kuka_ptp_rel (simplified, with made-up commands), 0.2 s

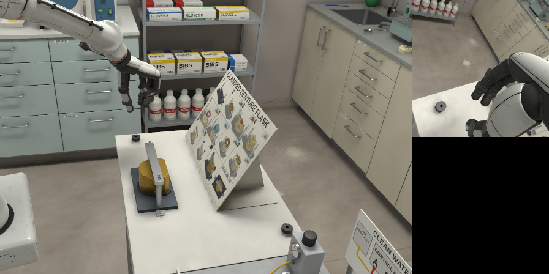R joints -31 5 115 -11 27 -3, 551 308 178, 0 -1 -100, 87 49 -1, 37, tips 21 37 176, 34 96 178, 9 95 178, -14 57 94, -30 56 85. Torso joints 522. Base. Camera 225 -909 824, 37 77 -52, 91 -40 6

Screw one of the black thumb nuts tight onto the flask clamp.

PTP_REL {A1 1.12, A2 1.34, A3 -1.02, A4 11.21, A5 0.38, A6 -16.59}
GRIP(37.1)
